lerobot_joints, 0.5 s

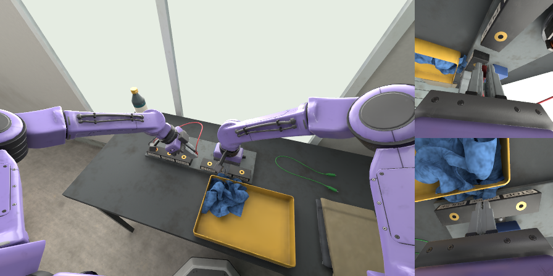R joints 118 7 41 93 -40 -57 88, 489 -44 773, 0 0 -100, 23 97 0, 2. L joints 109 39 49 96 -26 -44 -56, 527 89 807, 2 -59 -80, 100 3 0, 11. Torso joints 659. Base. Camera 128 6 1372, 65 4 -76, 7 -100 0
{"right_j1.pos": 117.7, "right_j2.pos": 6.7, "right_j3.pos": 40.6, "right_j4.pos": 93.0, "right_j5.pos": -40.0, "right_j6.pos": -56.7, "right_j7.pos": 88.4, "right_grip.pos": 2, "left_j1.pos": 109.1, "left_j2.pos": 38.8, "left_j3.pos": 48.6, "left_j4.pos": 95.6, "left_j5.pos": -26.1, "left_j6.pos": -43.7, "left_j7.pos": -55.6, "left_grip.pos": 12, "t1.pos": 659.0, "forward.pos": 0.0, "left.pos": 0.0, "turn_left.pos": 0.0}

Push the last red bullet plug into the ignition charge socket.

{"right_j1.pos": 118.1, "right_j2.pos": 6.7, "right_j3.pos": 40.7, "right_j4.pos": 93.1, "right_j5.pos": -40.0, "right_j6.pos": -56.8, "right_j7.pos": 88.5, "right_grip.pos": 0, "left_j1.pos": 105.0, "left_j2.pos": 39.2, "left_j3.pos": 48.6, "left_j4.pos": 93.3, "left_j5.pos": -26.5, "left_j6.pos": -42.4, "left_j7.pos": -59.5, "left_grip.pos": 0, "t1.pos": 659.2, "forward.pos": 0.0, "left.pos": 0.0, "turn_left.pos": 0.0}
